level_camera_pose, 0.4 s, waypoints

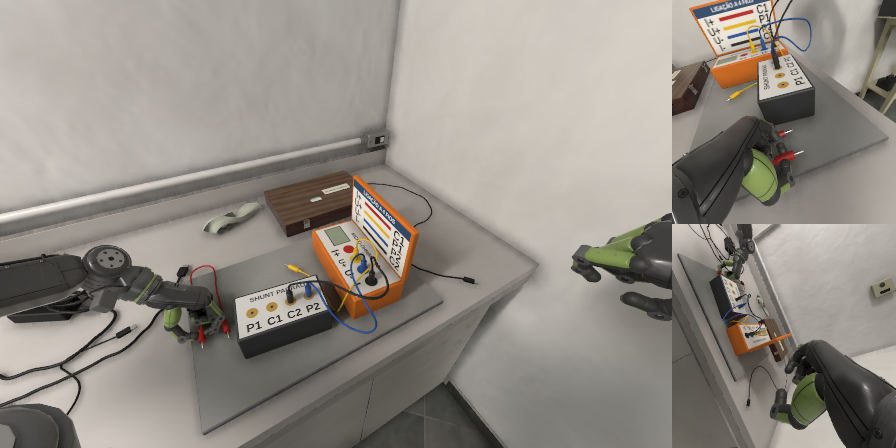R 307 248 193, 4 87 49, -79 -27 55, 14, tips 17 27 106, 17 68 108, 6 44 74, -10 40 66, -21 39 60. L -270 524 280, 19 91 -37, -88 -1 -48, 0, tips 18 -35 106, 20 -57 108, 6 -43 65, -9 -40 58, -21 -40 53. Base. Camera 1439, 0 63 78, 100 0 0
R577562298504587549421473555014t500500500i500500500m500500500r500500500l500500500 L432631320519591463412499452000t500500500i500500500m500500500r500500500l500500500 B500500500

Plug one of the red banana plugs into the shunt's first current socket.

Rm500500499r500500499 L435611320525594477405519475000t501488494i501512493m500498497r499499498l500499498
